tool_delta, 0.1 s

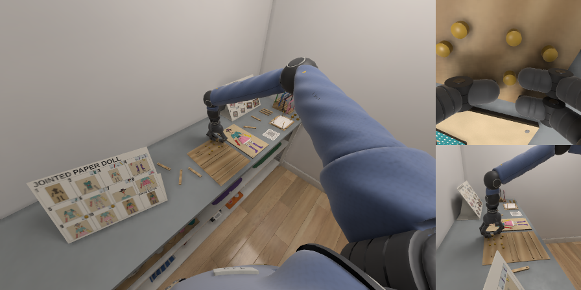R -2 724 803, 9 98 15, -85 0 53, 16, tips 0 -20 158, 15 18 160, -15 18 160. Base. Camera 731, 0 69 72, 100 0 0

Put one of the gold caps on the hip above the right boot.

R500500500500500500494t500505500i500495500m500495500 B500500500
